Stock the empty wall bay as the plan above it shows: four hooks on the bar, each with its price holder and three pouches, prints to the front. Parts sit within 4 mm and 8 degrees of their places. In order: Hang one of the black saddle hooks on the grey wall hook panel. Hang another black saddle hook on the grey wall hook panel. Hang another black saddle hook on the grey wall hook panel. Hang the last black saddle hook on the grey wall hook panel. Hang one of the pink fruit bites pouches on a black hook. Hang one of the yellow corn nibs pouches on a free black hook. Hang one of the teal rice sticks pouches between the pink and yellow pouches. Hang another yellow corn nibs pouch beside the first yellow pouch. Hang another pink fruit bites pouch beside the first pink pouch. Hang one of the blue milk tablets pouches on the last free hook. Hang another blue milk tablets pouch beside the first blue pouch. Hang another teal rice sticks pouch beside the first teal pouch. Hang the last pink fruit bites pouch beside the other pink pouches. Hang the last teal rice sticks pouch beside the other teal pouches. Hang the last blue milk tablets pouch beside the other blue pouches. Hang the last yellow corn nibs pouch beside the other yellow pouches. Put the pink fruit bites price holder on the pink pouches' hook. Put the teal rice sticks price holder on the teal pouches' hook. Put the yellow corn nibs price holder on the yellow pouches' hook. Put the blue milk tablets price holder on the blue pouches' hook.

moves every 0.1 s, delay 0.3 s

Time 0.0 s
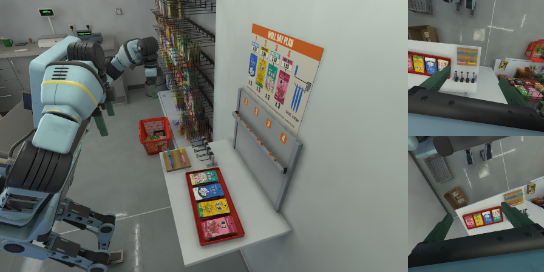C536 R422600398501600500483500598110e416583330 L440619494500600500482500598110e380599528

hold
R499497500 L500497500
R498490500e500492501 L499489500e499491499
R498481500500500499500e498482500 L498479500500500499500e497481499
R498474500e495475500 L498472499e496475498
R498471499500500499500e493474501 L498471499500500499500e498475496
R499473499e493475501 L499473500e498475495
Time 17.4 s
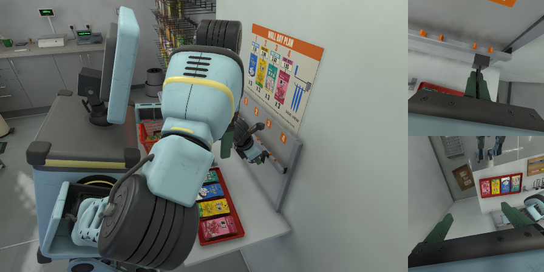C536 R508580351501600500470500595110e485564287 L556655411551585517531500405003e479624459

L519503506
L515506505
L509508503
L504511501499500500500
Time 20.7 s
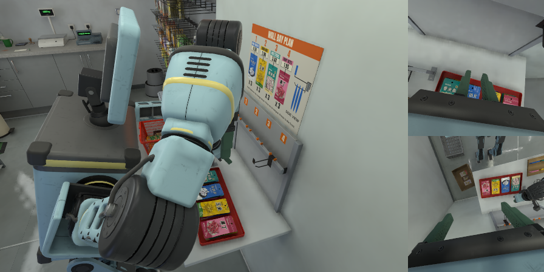C536 R508580351501600500470500595110e485564287 L527674435552584516531500405024e464637491

L474521543
L474521543
L474521543
L474521543500500499500
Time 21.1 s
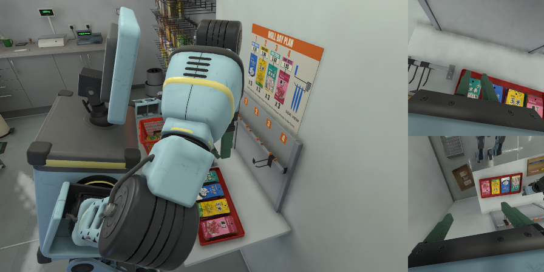C536 R508580351501600500470500595110e485564287 L515683454552584517531500405024e448641508

L474521543e450492521
L474520543
L477517537
L482514527
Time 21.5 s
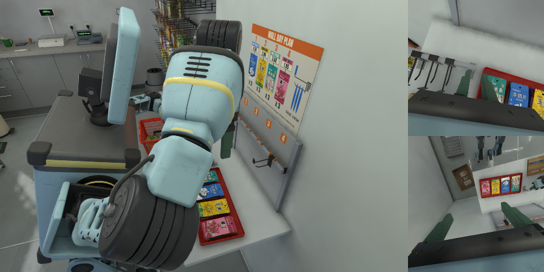C536 R508580351501600500470500595110e485564287 L503693472552584517531500405024e427642520

L491507516
L496503507
hold
hold
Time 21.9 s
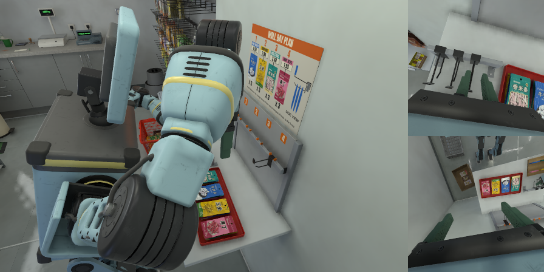C536 R508580351501600500470500595110e485564287 L495699486552584516531500405024e409638525

hold
L503506501501499500500
L506513502
L509522502501500501500
L511527503501500501500
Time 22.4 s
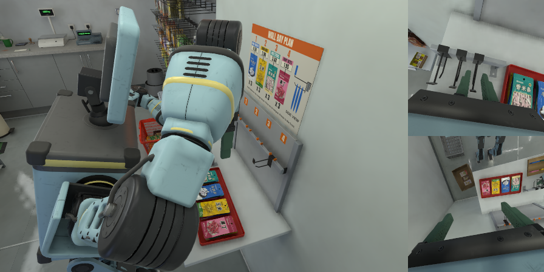C536 R508580351501600500470500595110e485564287 L494699487552584517531500405024e407637526

L510525503
L508519503501500500500
L505513502
L503507501
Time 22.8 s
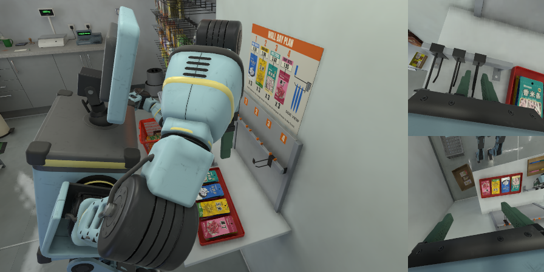C536 R508580351501600500470500595110e485564287 L497708488551584518531502405024e411642524

L501503500
L500501500
hold
L500500500500500500476
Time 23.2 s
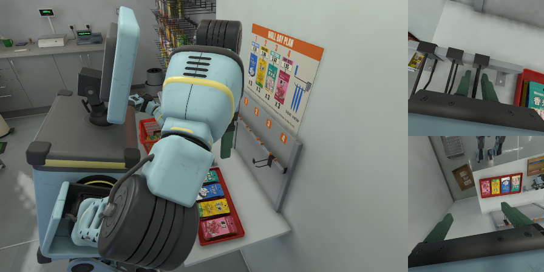C536 R508580351501600500470500595110e485564287 L500714489551584519532502405024e413644523

hold
hold
hold
hold
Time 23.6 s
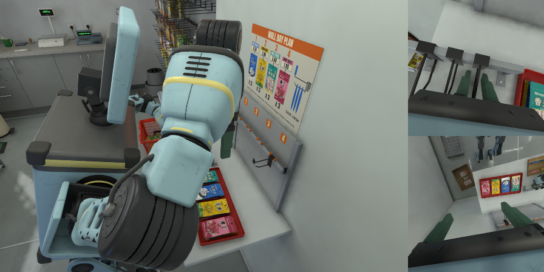C536 R508580351501600500470500595110e485564287 L500714489551584519532502405023e413645523

hold
L500499500
L500497500
L500492500
L501483499
